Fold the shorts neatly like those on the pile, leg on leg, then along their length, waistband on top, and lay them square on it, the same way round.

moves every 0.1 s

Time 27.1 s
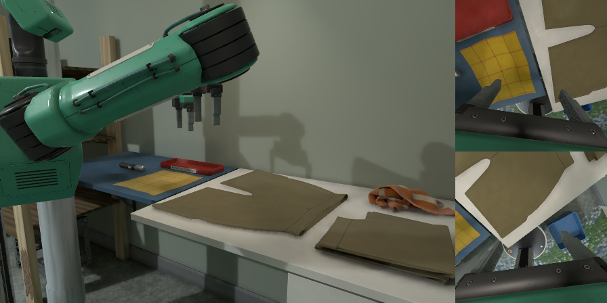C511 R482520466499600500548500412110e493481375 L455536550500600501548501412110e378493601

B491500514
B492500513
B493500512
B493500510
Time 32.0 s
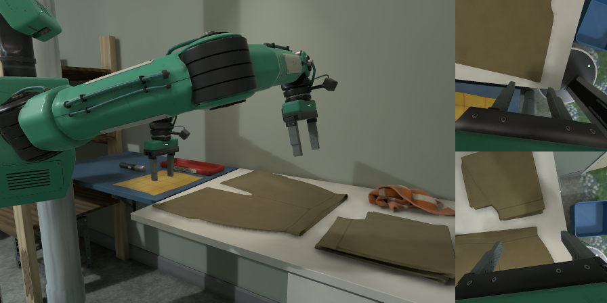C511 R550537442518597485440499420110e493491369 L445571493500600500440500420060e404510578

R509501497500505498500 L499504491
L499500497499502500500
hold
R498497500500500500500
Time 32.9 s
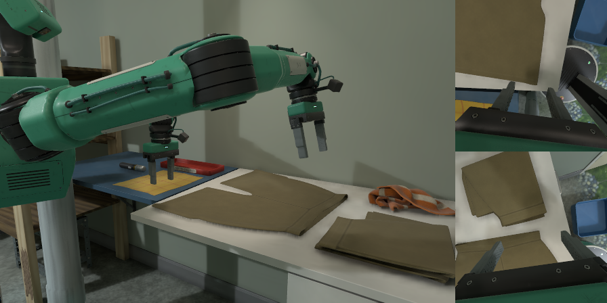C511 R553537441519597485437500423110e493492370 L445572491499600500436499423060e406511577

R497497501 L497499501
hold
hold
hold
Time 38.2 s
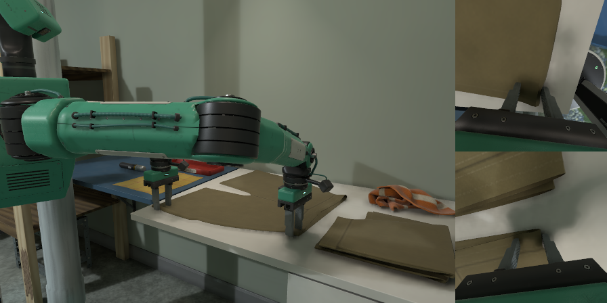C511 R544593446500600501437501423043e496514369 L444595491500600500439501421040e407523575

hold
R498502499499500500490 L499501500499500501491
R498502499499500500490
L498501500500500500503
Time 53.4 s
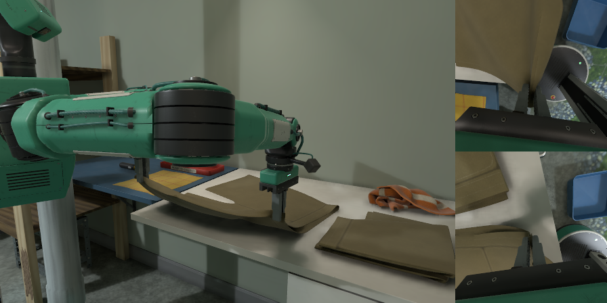C511 R529576428500600500437500423006e485509346 L432567476500600500439500421011e413507568

R483490481 L487481486
R484490483 L489482488
R486491484 L490483490
R487492486 L491484492
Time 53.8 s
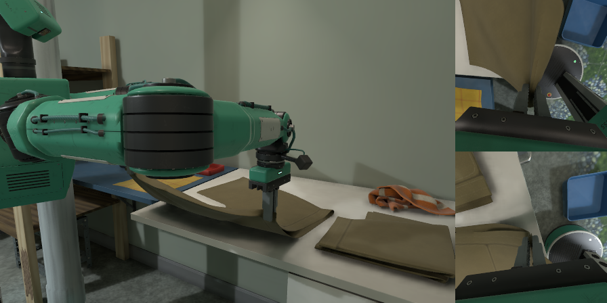C511 R522572420500600500437500423006e478510338 L427559470500600500439500421011e415502563

R487493487 L492486493
R488493488 L493487493
R490494489 L493488494
R490495490 L494489495
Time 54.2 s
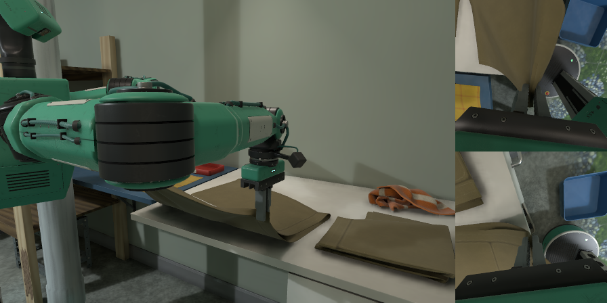C511 R517570414500600500437500423006e474511332 L425553467500600500439500421011e417498561

R491495490 L495490495
R492495491 L495491496
R492496493 L496492497
R493497494 L497493498
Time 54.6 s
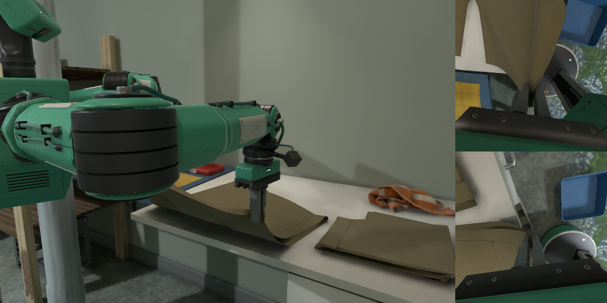C511 R514569410500600500437500423006e470512328 L423549465500600500439500421011e417496559

L497496499
R498498499 L498498500
hold
hold
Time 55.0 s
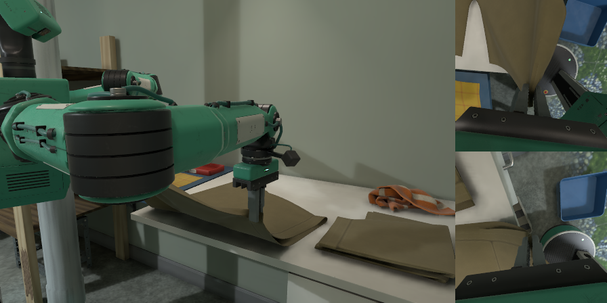C511 R513568409500600500437500423006e469513327 L423548465500600499439499421011e417495558

hold
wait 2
R500494502 L502494504500501500500
R502490504500501500500 L505488509
R503488505 L507485512
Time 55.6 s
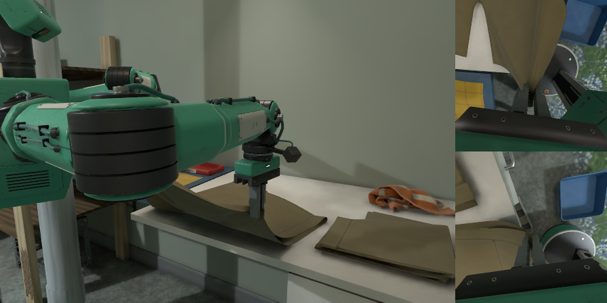C511 R514566410500600500436500423006e470512328 L425545467500600499438499421011e416495560

R503488505 L508484512
R504488505 L509485511501501500500
R504487506 L510485512
R505487507500501500500 L511485514500501499500
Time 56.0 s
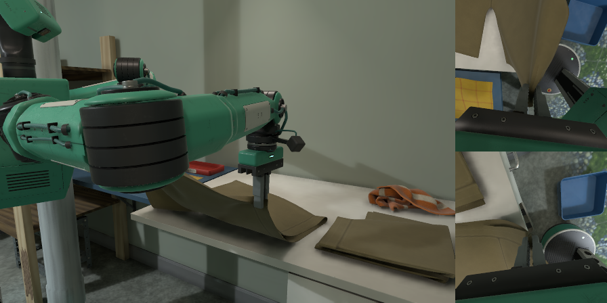C511 R516561413500600500436500423006e472511330 L430539472499600500437500422011e413492564

R505488508e508492509 L511485516
R506488509e508491509 L512486516500501500500
R506489509 L513486516
R507490509500501500500 L514488517
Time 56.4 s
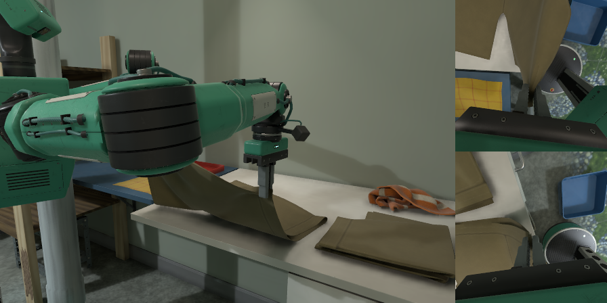C511 R520556417499600500435500424006e475508334 L436533479499600500437500423011e409491568

R508491510 L515489518500501499500
R509491511500501499500 L516490520
R509492512 L517490521500501500500
R510492513 L518491522500501500500
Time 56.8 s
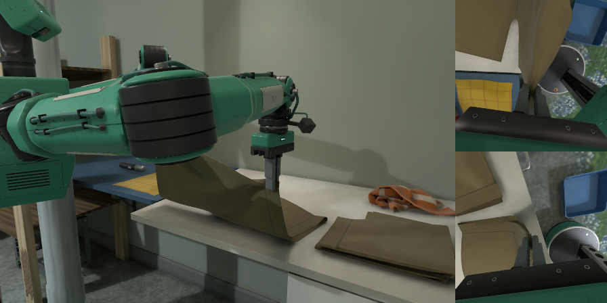C511 R524553422500600500434500425006e479505339 L444529488499600499435499424011e406492572

R511493513500501500500 L519492522e490490507
R513493514 L520492523500501499500e487483507
R513493515500501499500 L521491525e490490506
R513494516500501499500 L522493525500501499500e495500505
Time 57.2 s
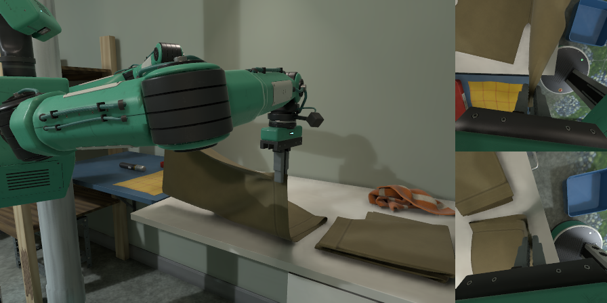C511 R530551428500600500433500426006e484503346 L454526499500600500434500425011e401488575

R514496517500501500500 L522496525500501500500e498504503
R514498516500501500500 L522498525500501500500e499505503
R513499515499501500500 L522500525500501500500e500505502
R513500516499501501500 L521502525500501500500
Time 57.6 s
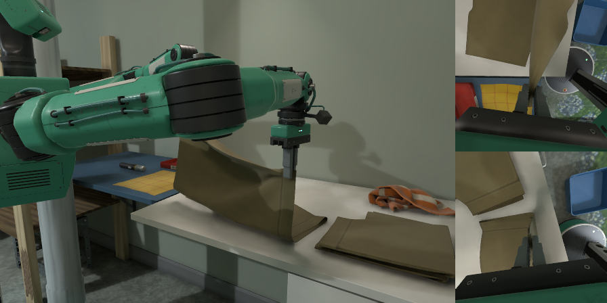C511 R537551435499600499432499427006e489501354 L464526510499600499433499426011e401489577

R514503517499501501500 L521506525499501500500
R515505517498501501500 L522510525499501501500
R515506516498501501500e511496528 L522512525499501501500
R514507516498501501500 L521513524499501500500
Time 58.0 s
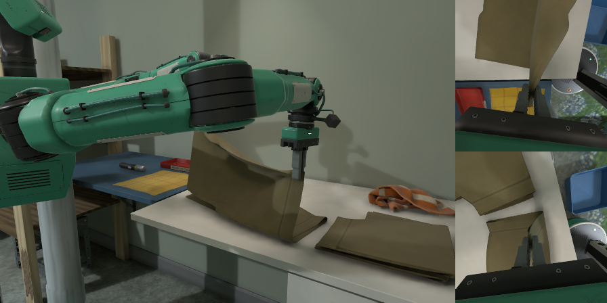C511 R544553442496600497431495428006e493500365 L474531521497600497432496427011e401494577

R513507515499501501500 L520514523499501500500
R512508514499501501500 L519514522499501500500
R512508513499501500500 L519515521499501501500e506508496
R512510513499501500500 L518518520
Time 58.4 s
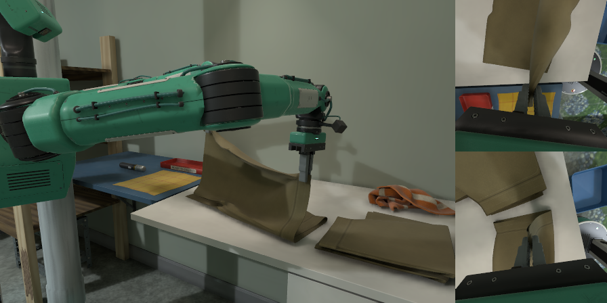C511 R550558448495600495430493429006e497501375 L483538530495600496431493428011e403498577

R511511513499500500500 L517520519499501500500
R511512513499500500500 L516523519
R510513512499500500500 L516524519499500501500
R509513511 L515525517499500501500
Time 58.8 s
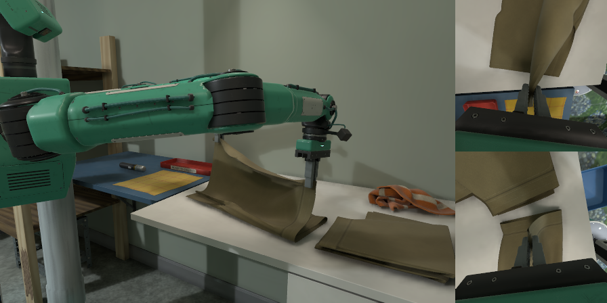C511 R555564454494600493430491429006e499504384 L491549538494600494431491429011e406504575

R509514510499500501500 L514525515
R508513509 L512524515499500500500e508512493
R507512509 L511524514499501501500e509512491
R506511508 L511523512e509513490
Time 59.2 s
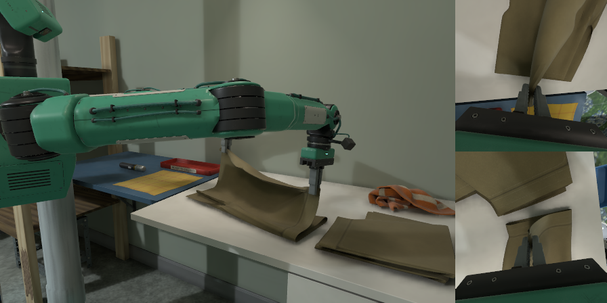C511 R559570458493599493430490430006e501507392 L497560545492599492430489430011e409510573

R505512507499500500500 L510522511500500500500e509511490
R505512507 L509522511
R505510506499500501500 L508522510499500500500
R504510505 L507521510
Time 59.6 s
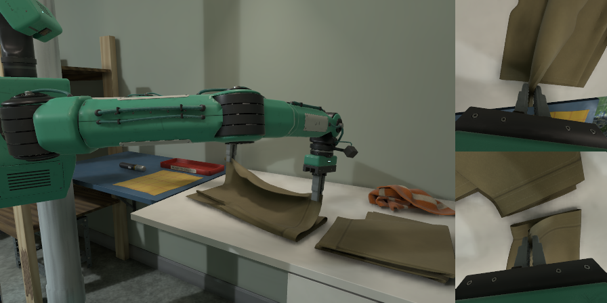C511 R562576461491599491430487430006e501510399 L502570549491599491430488430011e412515569

R503510505 L507519509
R502510505499500500500 L506519507500500501500
R502509504 L505518507
R502508504 L504519506499500500500
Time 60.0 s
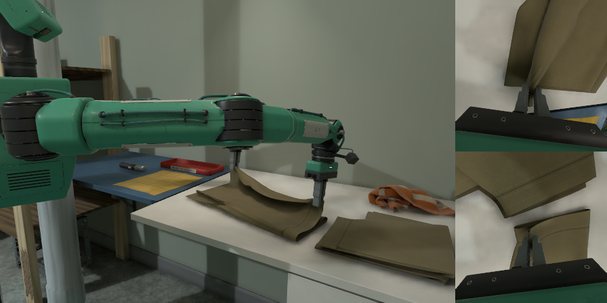C511 R564581463491599490430487430006e501514404 L505579552490599491430486430011e416520565

R502507503e500504516 L503516506
R500504501 L501509503
R498500500500500500500
hold
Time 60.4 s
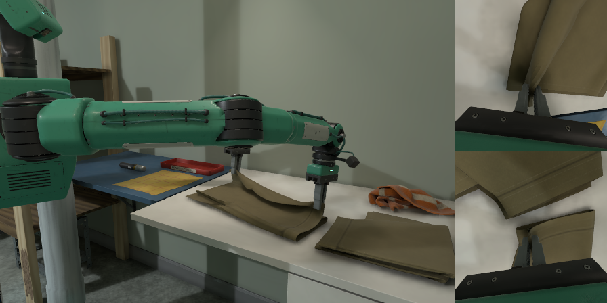C511 R565583463490599490430486430006e501514406 L506583553490599490430486430011e417523563

hold
hold
hold
R499498500
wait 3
R498498500 L498498499
R495495497 L493492495
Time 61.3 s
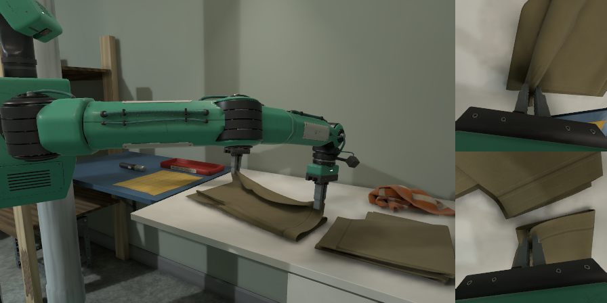C511 R565583463490599490430486430006e501514406 L506583553490599490430486430011e417522563

R491491493499500501500 L487485490
R489488492 L484480486
R489488491 L482479485
R489488490 L481477483500500501500
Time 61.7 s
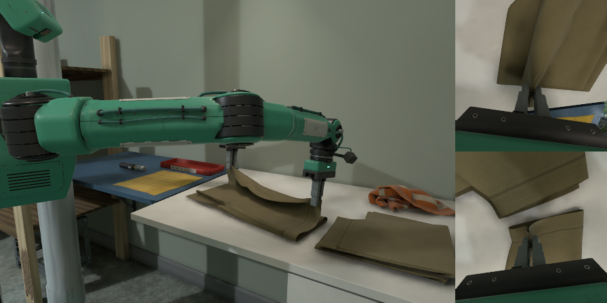C511 R561579460490599489430485430006e501511400 L500575548491599490430487430011e412520570

R488487489499500501500 L481476482
R487485489 L480475482
R486485489499500501500 L479474482
R486484489499500501500 L478472481
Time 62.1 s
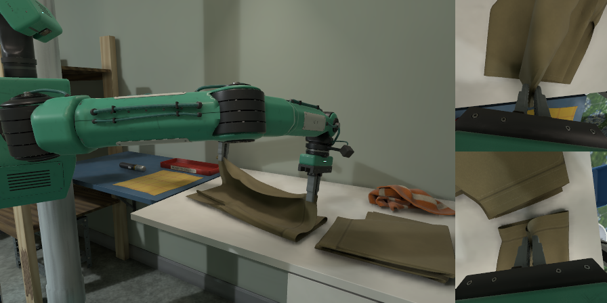C511 R556574455488599488431484430006e501508392 L492565540490599491430487430011e408516575

R486483489499500501500 L478472479
R486483488498500502500 L478472480499500501500e496488504
R487483488 L478470480e496485503
R486483488498500502500 L478470480498500501500e496488503
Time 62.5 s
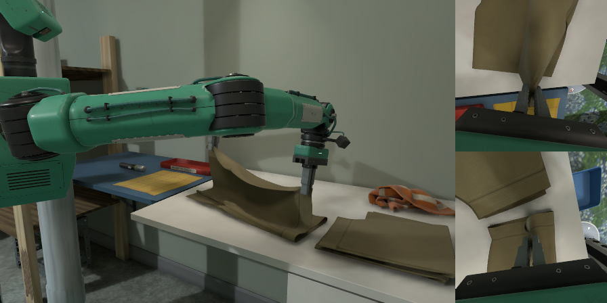C511 R551567450487598486431481430006e499505385 L483552531490599490430486430011e404510578

R486483488498500502500 L478471480e497490502
R487482489498500502500 L479472481499500502500e498487500
R487484489498500502500 L480474482e499488499
R487485489498500502500 L481477483499500501500e496480500
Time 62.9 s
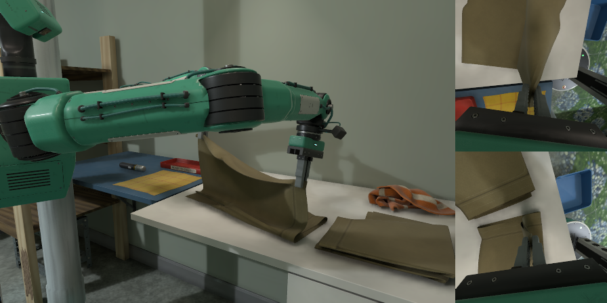C511 R545560445484597484432477431006e498502379 L475540522488599489431484430011e403504579

R487485490498500502500 L481479483498500501500e495478500
R488487491498500502500 L482482485e498487499
R490488492498500502500 L485485487499500501500e499492499
R490489492498500502500 L486486488499500502500
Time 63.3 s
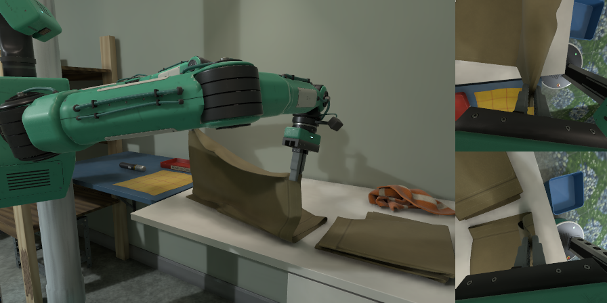C511 R541554441481596481432473431006e497500375 L468533515487598487431482430011e401497579

R490490492498500502500 L487488488
R491491493498500502500 L488490489499500501500
R493492495498500501500 L490491492
R495495497 L493494496499500500500
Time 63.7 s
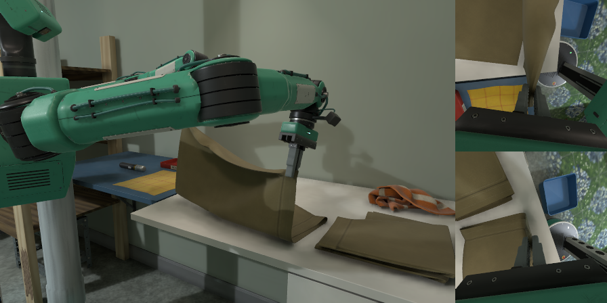C511 R537551437479595478433470432006e496499373 L463528511485598486431480430011e401495578

L497498499499500500500
R499499500
hold
hold
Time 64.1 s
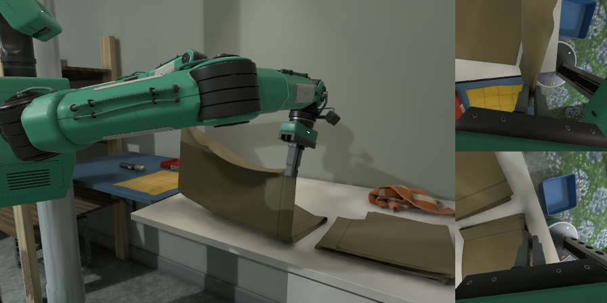C511 R537551437479595478433469432006e496499372 L463528510485598485431479430011e401495578

hold
hold
hold
hold
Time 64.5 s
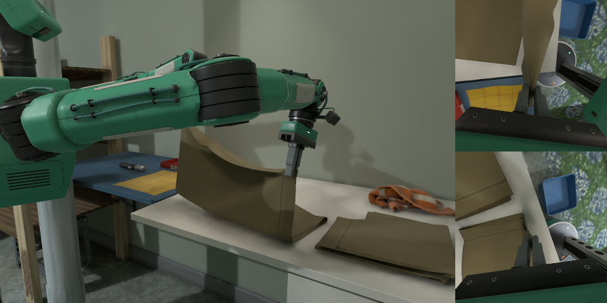C511 R537551437479595478433469432006e496499372 L463528510485598485431479431011e401495578

hold
hold
hold
hold
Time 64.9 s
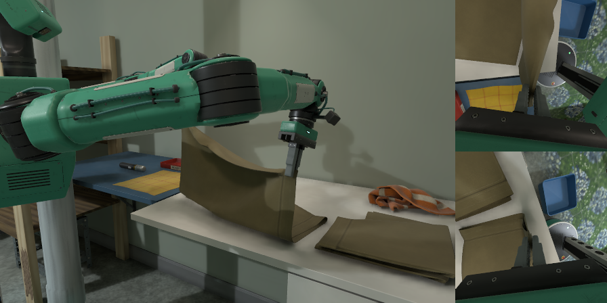C511 R537551437479595478433469432006e496499372 L463528510485598485431479430011e401495578

hold
hold
hold
hold
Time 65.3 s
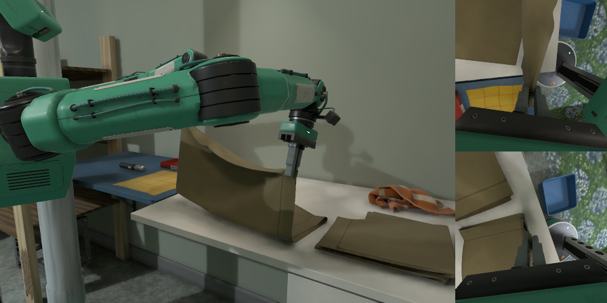C511 R537551437479595478433469432006e496499372 L463528510485598485431479430011e401495578

hold
hold
L499499501
R501500502 L501503504
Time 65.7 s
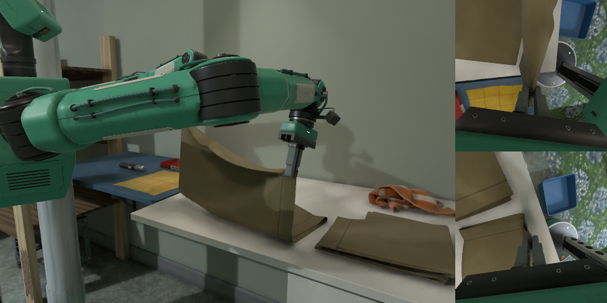C511 R537551437479595478433469432006e496499372 L463528510485598485431479431011e401495578

R504502504 L504507507
R505504506 L507510509
R506504507 L508511509
R506505507e503500513 L508511510
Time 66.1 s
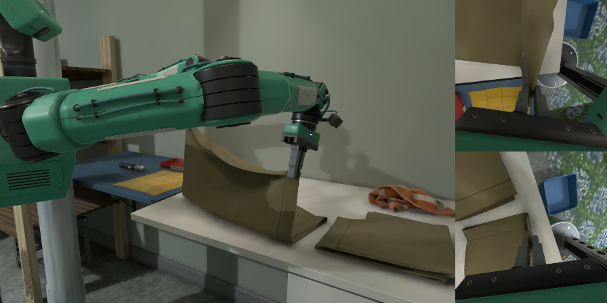C511 R540553440478595478433469432006e497500376 L466533514485598485431479431011e401497579

R506506507e503499514 L509512511
R507506508 L510513512501500499500
R508508508 L511514513
R508509509501500499500 L512515514501500499500
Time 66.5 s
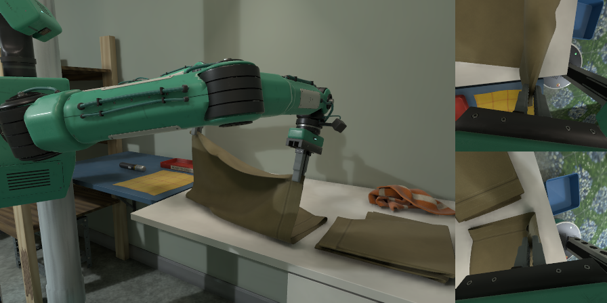C511 R544557443478595478433469432006e498500381 L471539519485598486431480430011e402501579

R508509509 L513516515
R508510509501500499500 L514517515e503507498
R508511510501500499500 L514518515501500499500
R509511510501500498500 L514519516
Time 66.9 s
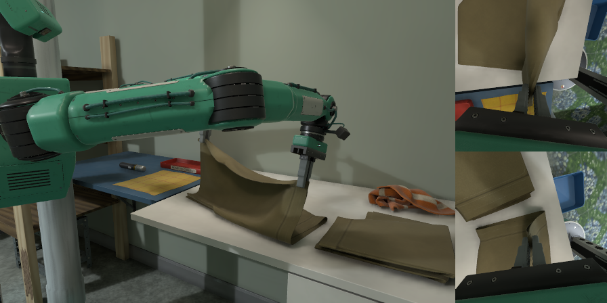C511 R548562447479596480433471432006e499503386 L478547525486598487431481430011e403504578

R509512510 L514521516
R508513510501500499500 L515522517500500498500
R509512510501500499500 L515522517
R509512509501500498500 L515522517501500499500
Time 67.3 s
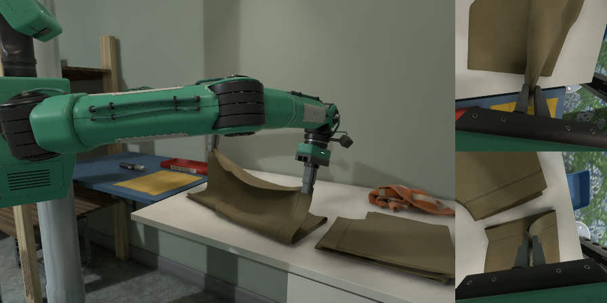C511 R552568451481596481432473432006e500506392 L485556533487598487431482430011e405510577

R508512510 L515522516
R508513510501500498500 L515522517501500499500
R508513510502500498500 L515522517e509510491
R508512510 L515522517e509509490
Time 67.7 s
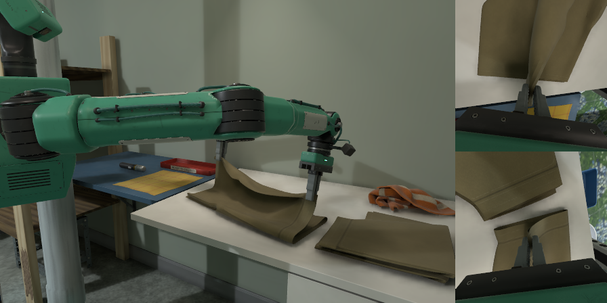C511 R557574456483597483431476431006e501509398 L492567540487598488430482430011e408514574

R508511509501500499500 L514521516501499499500e509509489
R507511509502500498500 L514521515
R507510509 L514519515501500499500
R506510508501499498500 L512518513
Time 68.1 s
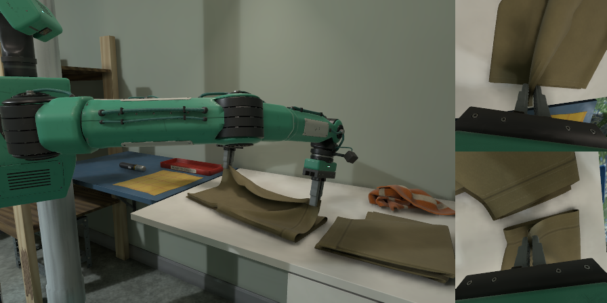C511 R561579460485598485431478431006e501513404 L499576547488599488431483430011e412518570

R506509507 L510518513
R505508506501500499500 L509516512
R504508506501500499500 L509514511
R504507506501500498500 L508514509
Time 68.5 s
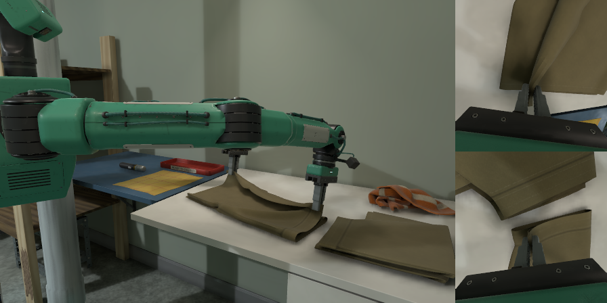C511 R564584463486598486431480430006e501516409 L504584552488599489430484430011e416522564

R503506505 L507513508
R503506504501500499500 L506511508
R502505504 L505510507500500499500
R501502503 L502506504
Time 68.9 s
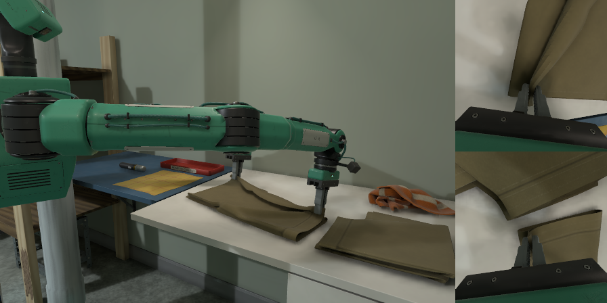C511 R566587465487598487431482430006e501518413 L507590555488599488430484430011e419526558

hold
hold
hold
hold
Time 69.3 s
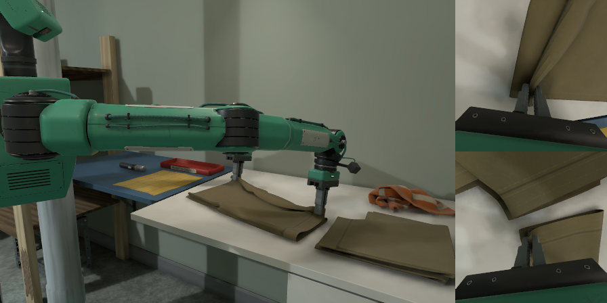C511 R566588465488598488431482430006e500519414 L507590555489599489430484430011e420526558

hold
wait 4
R499499500 L498501501
R499500501501500499500 L499502501501500499500
R499500502 L500502502
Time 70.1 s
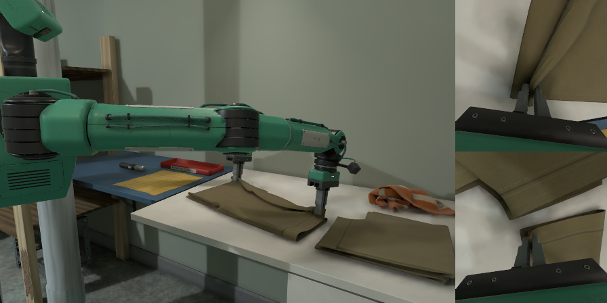C511 R566588465488599488431483430006e500519414 L508591556489599489430485430011e420526558

R500499501501500499508 L500501502501500499510
R501498502501500498500 L500501502502500498504
R502498503502500498515 L501499503502500498508
R502497505503500498500 L502498505502500498500
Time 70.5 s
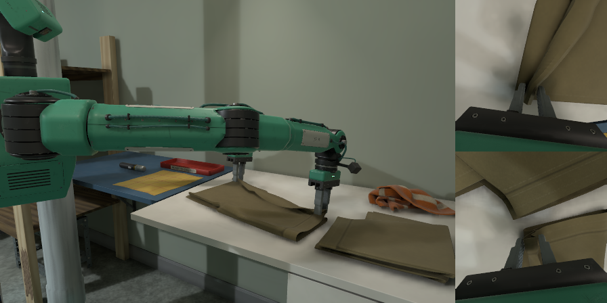C511 R568588467490599491430487429028e500519414 L509592557491599492430488430028e420526558

R503497505502500497512 L503498505503500497518
R503497505502500497500 L503498505503500497500
R503496505503500497503e500498507 L503497505503500497503
R503495505504500496500 L503496505503500496500
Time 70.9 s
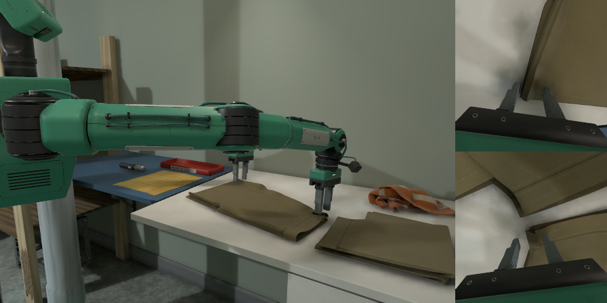C511 R570587469495600495430493429043e500518414 L511591559496600496430494429044e420526558

R503494505504500495504 L503496506504500495503
R503494505505500496500 L504495506505500495500e499495501
R504494506505500496503 L504494506505500495503
R504493506504500495500 L505492507505500495500
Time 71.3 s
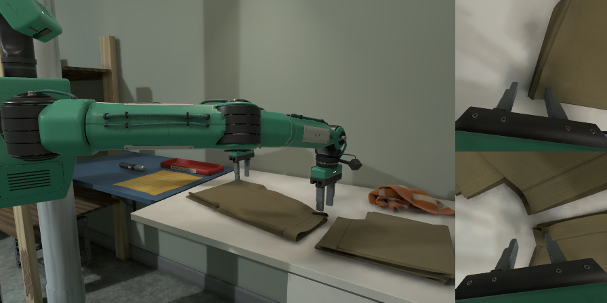C511 R572585471501600502430502429050e501517410 L514589562503600504429505429050e418523561

R503492506504500495500 L504492507505500495500
R501494503503500497500 L502495504
L499498501501500499500
hold
